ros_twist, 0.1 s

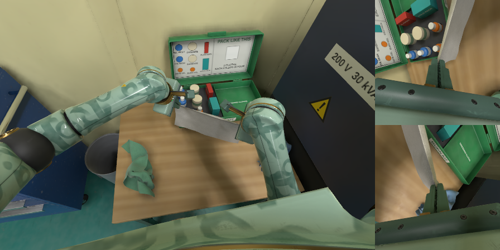R 388 -261 177, 46 -20 -86, 72 -49 50, 2. L 526 -57 175, 37 -34 -87, -73 48 -49, 3. Base. Head -11 56. Camera 111 -14 660, 55 -11 -83, -20 -98 0

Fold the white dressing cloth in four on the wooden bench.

right_twist: {linear: {x: -0.012, y: 0.004, z: -0.014}, angular: {x: 0.00, y: 0.00, z: 0.00}}
right_gripper: {position: 0.000}
left_twist: {linear: {x: -0.006, y: 0.008, z: -0.015}, angular: {x: 0.00, y: 0.00, z: 0.00}}
left_gripper: {position: 0.005}
cmd_vel: {linear: {x: 0.000, y: 0.000}, angular: {z: 0.00}}
head: {pan: 0.00, tilt: 0.00}
